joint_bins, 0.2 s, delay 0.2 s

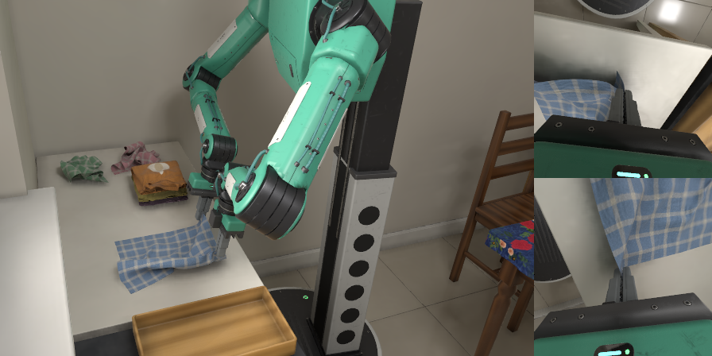R joints 37 21 -97 107 19 -81 -5, 347 -2 827, 26 4 -97, 95 15 26, 2. L joints 46 41 -110 119 22 -73 -73, 318 167 828, 20 3 -98, -15 99 0, 2. Torso joints 839. Base. Camera 501 1206 1633, -24 -84 -49, -97 23 7

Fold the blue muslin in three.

126 128 127 127 125 129 129 0 125 127 127 127 125 128 130 1 128 128 128 128
